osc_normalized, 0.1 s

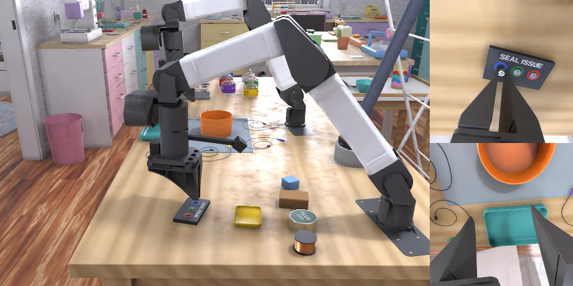R 397 -296 118, -4 2 -100, 4 100 2, 75. L 435 174 31, 1 -1 -100, 36 93 0, 9. Camera 503 937 449, -13 -92 -37, -99 14 -1

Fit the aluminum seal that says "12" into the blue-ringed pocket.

[0.000, 0.000, 0.000, 0.000, 0.000, 0.000, -1.00, -0.006, 0.001, -0.023, 0.003, 0.004, 0.012, 0.89]
